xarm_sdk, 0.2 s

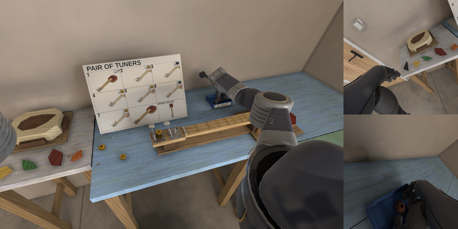R 571 -655 802, 1 0 -100, 25 -97 1, 20, tips 16 23 107, 17 71 107, 6 44 73, -10 40 62, -22 40 58. L 424 388 1068, 0 0 -100, -100 0 0, 96, tips 15 12 123, 21 -106 124, 4 -106 125, -13 -107 122, -28 -104 102. Base. Camera 104 -45 1372, 62 -38 -69, -53 -85 0
right.set_servo_cartesian([570.8, -654.7, 801.7, 179.7, -0.3, 14.6])
right.set_gripper_position(174)
right.move_thumb(16.5, 22.8, 106.7)
right.move_index(16.8, 71.0, 107.5)
right.move_middle(6.4, 43.9, 72.6)
right.move_ring(-10.1, 40.0, 62.0)
right.move_little(-21.8, 39.8, 57.6)
left.set_servo_cartesian([424.0, 388.1, 1067.5, 179.9, 0.1, -90.0])
left.set_gripper_position(850)
left.move_thumb(15.1, 12.0, 123.1)
left.move_index(21.1, -105.7, 124.2)
left.move_middle(4.0, -106.2, 125.3)
left.move_ring(-12.5, -106.9, 121.6)
left.move_little(-28.1, -104.4, 102.2)
base.move(0.0, 0.0, 0.0)

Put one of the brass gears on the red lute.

right.set_servo_cartesian([570.2, -654.7, 802.3, 179.7, -0.3, 14.6])
right.set_gripper_position(172)
right.move_thumb(16.4, 22.7, 106.7)
right.move_index(16.4, 71.1, 107.5)
right.move_middle(6.4, 44.3, 73.0)
right.move_ring(-10.2, 40.3, 63.1)
right.move_little(-21.7, 39.7, 59.2)
left.set_servo_cartesian([424.1, 388.2, 1067.5, 179.9, 0.0, -90.0])
